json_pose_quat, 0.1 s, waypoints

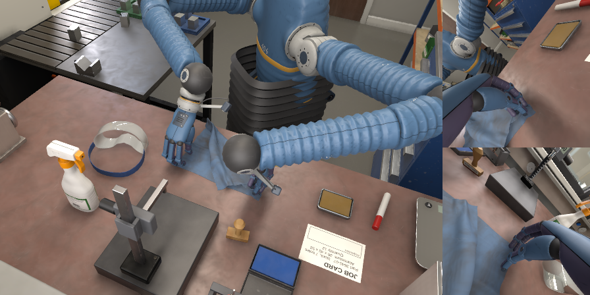R 603 439 21, -3 -3 -100, 78 63 -4, 32, tips 15 18 144, 23 65 142, 6 65 142, -11 65 138. L 452 621 16, 3 2 -100, 84 54 4, 0, tips 14 -35 144, 23 -48 142, 6 -48 141, -11 -44 138. Camera 783 1090 769, -28 -63 -73, -93 37 4
{"right": {"position": [0.603, 0.439, 0.021], "rotation": [0.008, -0.430, -0.903, 0.020], "gripper": 0.032, "thumb": [0.015, 0.018, 0.144], "index": [0.023, 0.065, 0.142], "middle": [0.006, 0.065, 0.142], "ring": [-0.011, 0.065, 0.138]}, "left": {"position": [0.452, 0.621, 0.016], "rotation": [0.009, 0.477, 0.879, 0.017], "gripper": 0.000, "thumb": [0.014, -0.035, 0.144], "index": [0.023, -0.048, 0.142], "middle": [0.006, -0.048, 0.141], "ring": [-0.011, -0.044, 0.138]}}

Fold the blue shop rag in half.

{"right": {"position": [0.603, 0.439, 0.014], "thumb": [0.015, 0.017, 0.144], "index": [0.023, 0.064, 0.142]}, "left": {"position": [0.453, 0.622, 0.013], "rotation": [0.009, 0.476, 0.879, 0.016], "thumb": [0.016, -0.051, 0.142], "index": [0.021, -0.040, 0.139], "middle": [0.006, -0.044, 0.139]}}
